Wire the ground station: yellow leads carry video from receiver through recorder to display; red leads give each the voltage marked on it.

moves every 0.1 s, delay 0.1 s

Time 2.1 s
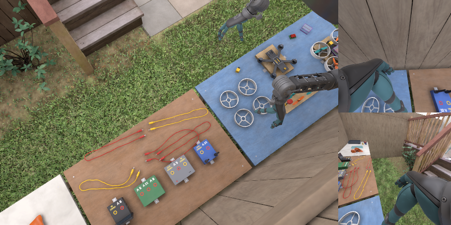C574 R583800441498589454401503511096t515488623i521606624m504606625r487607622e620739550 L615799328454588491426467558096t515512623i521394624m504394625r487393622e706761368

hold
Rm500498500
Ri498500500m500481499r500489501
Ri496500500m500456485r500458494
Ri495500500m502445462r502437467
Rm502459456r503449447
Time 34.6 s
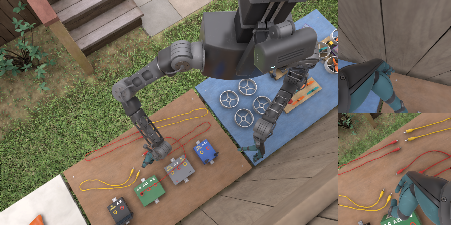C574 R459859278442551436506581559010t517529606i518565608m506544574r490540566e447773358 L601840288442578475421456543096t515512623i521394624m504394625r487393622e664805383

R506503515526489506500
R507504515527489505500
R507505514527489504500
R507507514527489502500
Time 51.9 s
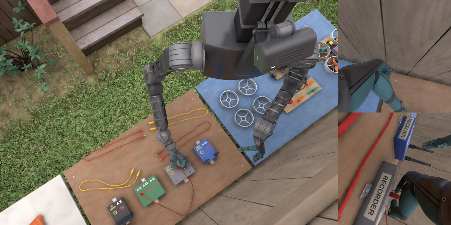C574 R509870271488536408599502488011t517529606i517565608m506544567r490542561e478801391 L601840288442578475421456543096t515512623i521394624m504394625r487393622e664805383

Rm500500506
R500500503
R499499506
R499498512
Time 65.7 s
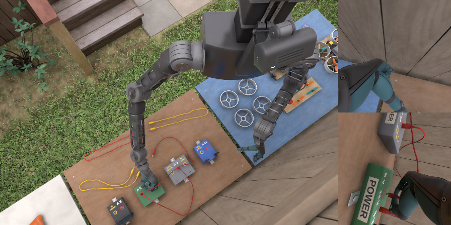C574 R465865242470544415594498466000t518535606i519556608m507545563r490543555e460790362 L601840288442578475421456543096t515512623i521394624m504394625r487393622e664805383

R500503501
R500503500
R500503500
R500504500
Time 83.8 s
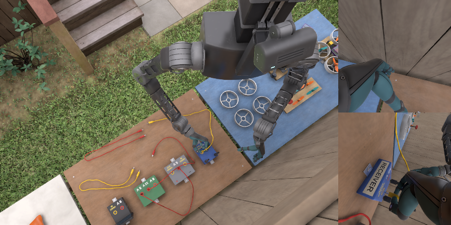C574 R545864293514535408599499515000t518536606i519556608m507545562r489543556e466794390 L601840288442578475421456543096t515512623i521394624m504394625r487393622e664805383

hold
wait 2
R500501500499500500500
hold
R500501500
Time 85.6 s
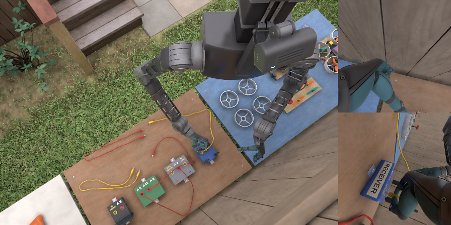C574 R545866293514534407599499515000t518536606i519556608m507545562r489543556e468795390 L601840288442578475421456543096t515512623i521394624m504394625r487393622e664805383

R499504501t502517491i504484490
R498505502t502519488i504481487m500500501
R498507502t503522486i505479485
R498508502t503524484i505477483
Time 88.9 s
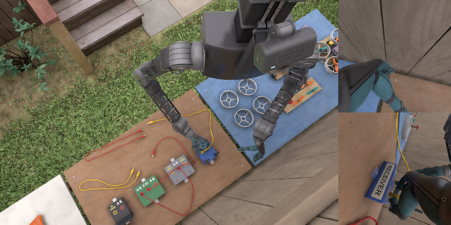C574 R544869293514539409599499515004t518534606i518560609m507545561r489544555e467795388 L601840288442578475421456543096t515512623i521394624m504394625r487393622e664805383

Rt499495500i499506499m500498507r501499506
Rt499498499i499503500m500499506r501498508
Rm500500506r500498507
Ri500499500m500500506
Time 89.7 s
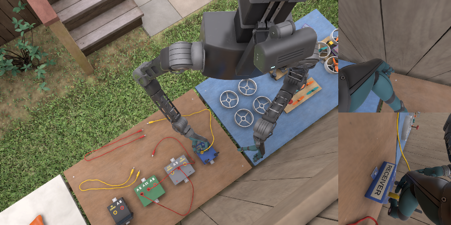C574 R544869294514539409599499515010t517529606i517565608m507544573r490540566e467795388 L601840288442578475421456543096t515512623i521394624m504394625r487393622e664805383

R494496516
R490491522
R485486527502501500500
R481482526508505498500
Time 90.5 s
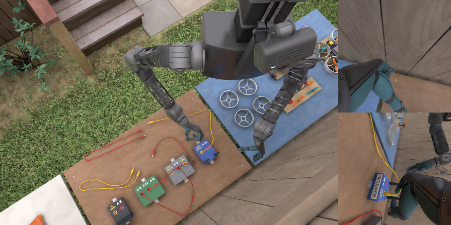C574 R532859310504559419599490497010t517529606i517565608m507544574r490540566e457782403 L601840288442578475422456543096t515512623i521394624m504394625r487393622e665805383

R483487503520519492500
R483489501520520491500
R483490500519521491500
R483491499518522492500
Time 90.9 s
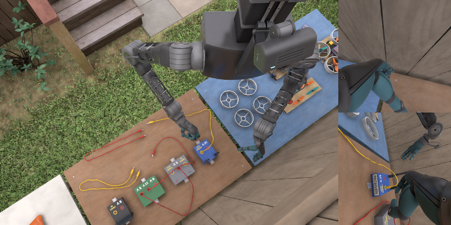C574 R524855312493580441592482465010t517529606i517565608m507544574r490540566e456777409 L601840288442578475422456543096t515512623i521394624m504394625r487393622e665805383

R484492499517523492500
R484493498515523491500
R483493497514524491500
R483494497514525492500
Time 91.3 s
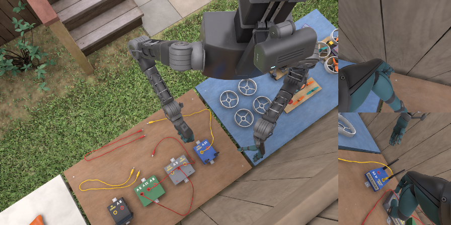C574 R517852312489593465572483433010t517529606i517565608m507544574r490540566e462778417 L601840288442578475421456543096t515512623i521394624m504394625r487393622e665805383

R484495496513525492500
R484496496512526492500
R483497496511527493500
R484498496509527493500
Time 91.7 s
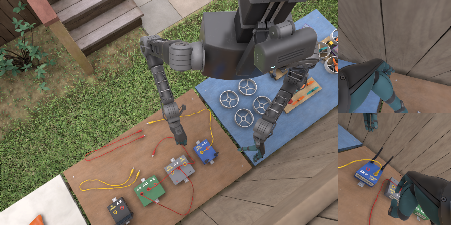C574 R510850312493599487540491409010t517529606i517565608m507544574r490540566e476783423 L601840288442578475421456543096t515512623i521394624m504394625r487393622e664805383

R484498496508527493500
R484499496507528494500e535515499
R484500496506528494500e519511495
R484501496505528494500e505507493
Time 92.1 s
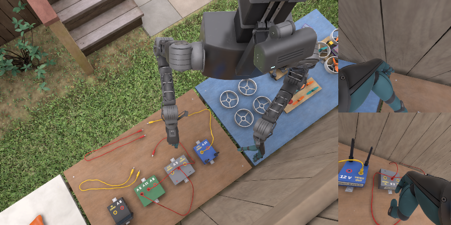C574 R504850311501600500500500400010t517529606i517565608m507544574r490540566e492790425 L601840288442578475421456543096t515512623i521394624m504394625r487393622e664805383

R484501496504529495500e499505492
R485503496502530495500e497504492
R486504495501530495500e496505491
R485504496500529496500e503507492
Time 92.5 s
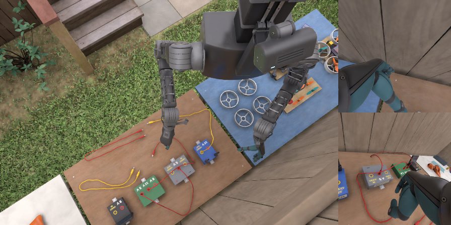C574 R497851310511599502459507409010t517529606i517565608m507544574r490540566e493793422 L601840288442578475421456543096t515512623i521394624m504394625r487393622e664805383

R485504495499529497500e505507491
R487506496498530497500e500506490
R487507496497530498500e498506489
R486508496496530499500e501507489
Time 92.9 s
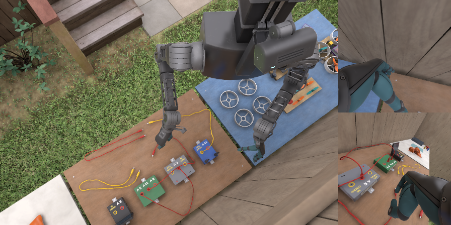C574 R491853308516599495425508435010t517529606i517565608m507544574r490540566e493795418 L601840288442578475421456543096t515512623i521394624m504394625r487393622e664805383

R487509495495529499500e499506488
R488511495494529499500e502507487
R487512495493529500500e504508487
R489514495492529501500e504509486
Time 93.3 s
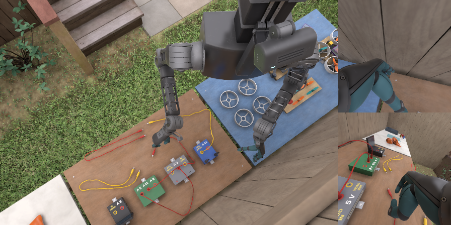C574 R486857305512597481404506472010t517529606i517565608m507544574r490540566e493798413 L601840288442578475421456543096t515512623i521394624m504394625r487393622e664805383

R489515495491528502500e505509485
R490517495490528503500e501508482
R491520495489527504500e497507480
R491520495490523504500e504508481
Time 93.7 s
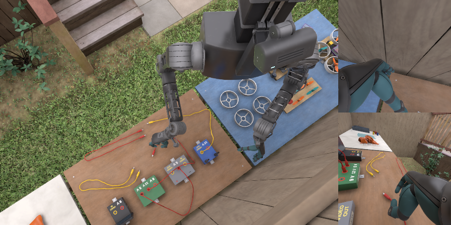C574 R481864302498594465401502512010t517529606i517565608m507544574r490540566e495802407 L601840288442578475421456543096t515512623i521394624m504394625r487393622e664805383

R493519495491518503500e506508483
R495519496494512502500e498505484
R495519496e495503487
R496516497500502500500e498502491
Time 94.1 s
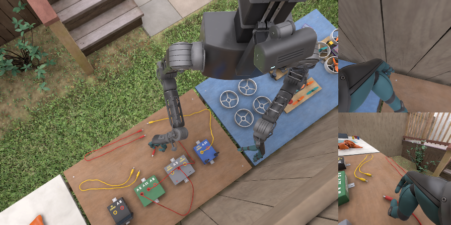C574 R477872300484589457406500534010t517529606i517565608m507544574r490540566e495805399 L601840288442578475421456543096t515512623i521394624m504394625r487393622e664805383

R499512498500501500500
R500507499
R500504499
R500502500
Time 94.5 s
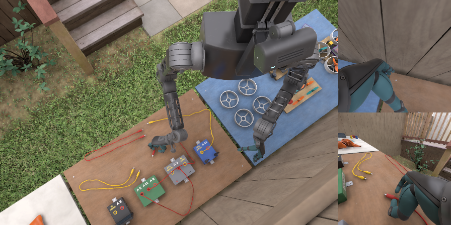C574 R477876299484589457406500535010t517529606i517565608m507544574r490540566e495805396 L601840288442578475421456543096t515512623i521394624m504394625r487393622e664805383

hold
hold
R500500500
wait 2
R497502499
R493504497
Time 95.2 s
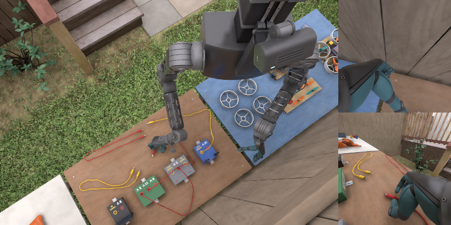C574 R477877299484589457406500535010t517529606i517565608m507544574r490540566e495805396 L601840288442578475421456543096t515512623i521394624m504394625r487393622e664805383

R491507496
R490510496
R493513498
R496513499
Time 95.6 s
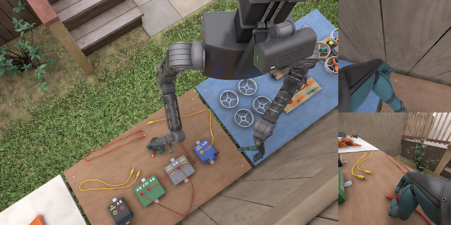C574 R473880298484589457406500535010t517529606i517565608m507544574r490540566e494806394 L601840288442578475421456543096t515512623i521394624m504394625r487393622e664805383

R499512499
R499509499
R499506500
R500504500
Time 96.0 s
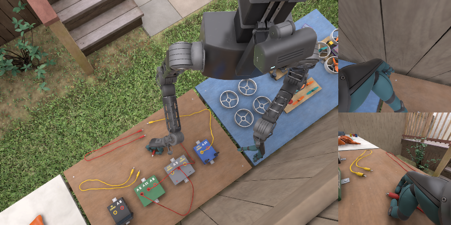C574 R472885298484589457406500535010t517529606i518565608m507544574r490540566e495806392 L601840288442578475421456543096t515512623i521394624m504394625r487393622e664805383

Rt500500501
Ri500500501
Rt500501500i500499500
Rt500504499i501496499m500500498r500501498
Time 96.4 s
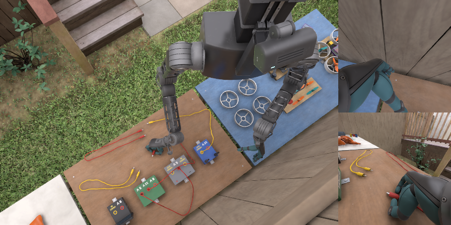C574 R472885297484589457406500535010t518530605i518565607m507544574r490540566e495806392 L601840288442578475422456543096t515512623i521394624m504394625r487393622e664805383

Rt500506498i501494498m500500497r500500497
Rt500505499m500500497r500500497
Rt500502500i500498500m500500497r500500497
Rt499499502i499501502m500500497r500500497
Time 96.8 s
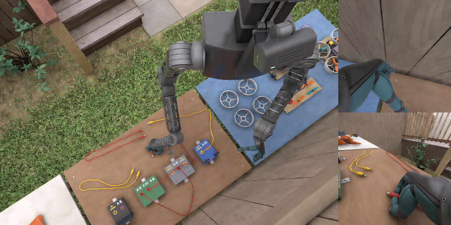C574 R472885297484589457406500535003t518534604i519560605m507544571r490540563e495806392 L601840288442578475421456543096t515512623i521394624m504394625r487393622e664805383

Rt499498502i499502502m500500497
R499502502t500500501i500500501r500501498
Rm500500498
R498503502t499502500i500498500m500501498r500501498
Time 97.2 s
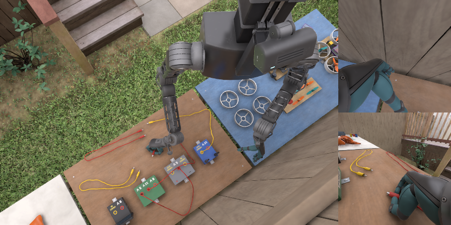C574 R472885297484589457406500535002t518534604i518560606m507544567r490541560e495806392 L601840288442578475421456543096t515512623i521394624m504394625r487393622e664805383

Rt499503500r500501498
Rm500501498
hold
hold
R499499502t500509496i501492497m500499501r500500501
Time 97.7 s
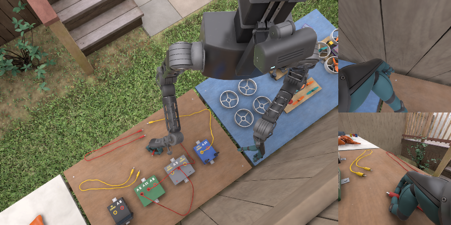C574 R472885297484589457406500535002t519535605i519559606m507545564r490542558e495806392 L601840288442578475421456543096t515512623i521394624m504394625r487393622e664805383

R499495502t501519490i503484491
R500489502500499500500t503522486i505480487r499500500
R502484501499498500500t503518489i504483489m500501498r500501498e493496508
R504482502497495498500t502515492i503485492m500500497
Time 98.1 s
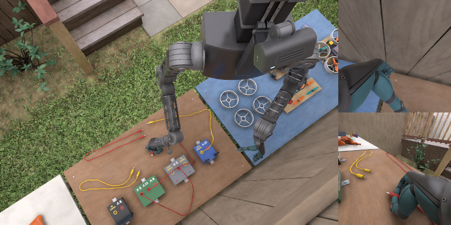C574 R472882298485589457406500534000t518537605i518558607m507544565r489542558e494806393 L601840288442578475421456543096t515512623i521394624m504394625r487393622e664805383

R505481502496491496500t501512494i502488494m500500497r500501498
R507482504494486495500m500501499
R509482504492482494500t501512493
R512482505492477494500t502513492i503487492e467475529
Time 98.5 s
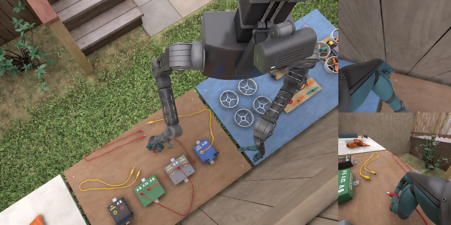C574 R475874299497586449402508519000t518537606i518558607m507545562r490543556e488802401 L601840288442578475422456543096t515512623i521394624m504394625r487393622e664805383

R514482506492473495500t501512493i502488493e462471525
R517484507492472498500t502513492i503487492e463469521
R518486507493472500500t502516490i504484490
R519488507493472502500
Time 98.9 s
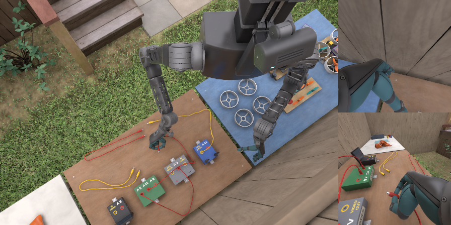C574 R482866301522580444403512480000t518537605i518558607m507546563r489543556e474791412 L601840288442578475422456543096t515512623i521394624m504394625r487393622e665805383

R519488506493472504500t501513492i503487492
R521489507493473507500
R521490507493473509500t502516490i504485490e486484504
R522491507493474511500t502519488i504482488e490488503
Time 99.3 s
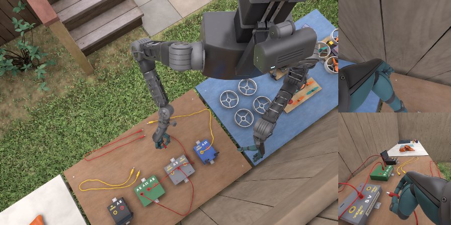C574 R491861304537577449419501442000t518537605i518558607m507546563r489543556e465781417 L601840288442578475422456543096t515512623i521394624m504394625r487393622e665805383

R522492507493476513500t503521485i505480485e495492504
R524493508493477515500t503524483i505478483
R524493507493478517500t504526480i506476480
R523494507493479518500
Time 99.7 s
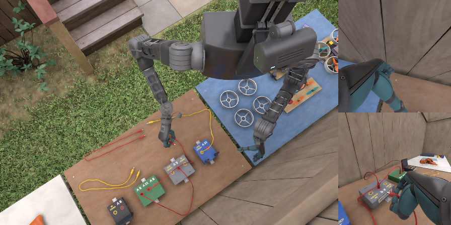C574 R501858308538581455446480418000t518537605i518558607m507546563r489543556e462777418 L601840288442578475421456543096t515512623i521394624m504394625r487393622e664805383

R523494507493480519500t503522484i505478484m500500499
R524495507493481521500t502518488i504481487m500500498r500501498e496499497
R524495507493483522500t502514491i503485490e495500494
R524496506493484522500t501511493i502488492
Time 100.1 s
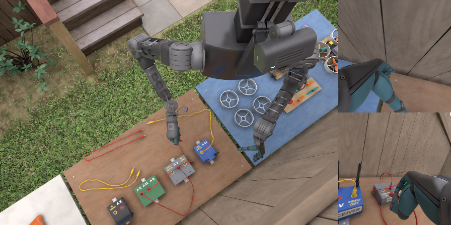C574 R511856311526586457481461410000t518538605i519558607m507546561r489544555e462776419 L601840288442578475421456543096t515512623i521394624m504394625r487393622e664805383

R525496506493484522500m500500501r500500501
R524497506493485523500
R523497505493486524500
R524498505494486525500
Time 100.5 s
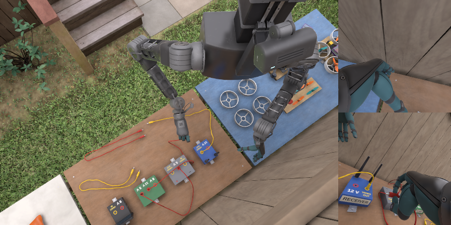C574 R520855313506587452516451414000t517537605i523557607m507546562r489544555e462778417 L601840288442578475421456543096t515512623i521394624m504394625r487393622e664805383

R524499504494486525500
R523500504494487525500t504512493i498489493r500499500
R522500503494488526500
R523500502494488526500
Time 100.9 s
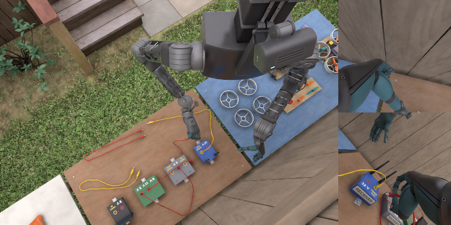C574 R529854314488582444546455424000t517537605i524557607m507546562r489544555e466782416 L601840288442578475421456543096t515512623i521394624m504394625r487393622e664805383

R523501501494488526500
R522503500494488526500
R522503497494489526500
R522504494494489527500t505513492i496489493
